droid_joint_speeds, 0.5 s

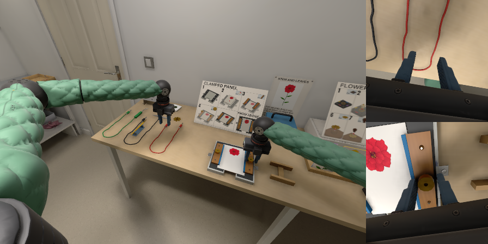R joints 71 32 -83 99 73 -89 -123, 766 -48 51, 0 0 -100, 17 -99 0, 36. L joints 91 65 -100 103 88 -81 -139, 756 443 137, 0 0 -100, 4 -100 0, 41. Torso joints 706. Base. Head 25 35. Camera 144 41 661, 74 35 -58, 42 -91 0

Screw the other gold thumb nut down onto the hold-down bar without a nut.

[-0.03, 0.00, 0.04, -0.01, -0.02, -0.03, 0.41, 0.88, 0.00, 0.00, 0.00, 0.00, 0.00, 0.00, 0.00, 0.63, 0.002, 0.000, 0.000, 0.000, 0.00, 0.00]
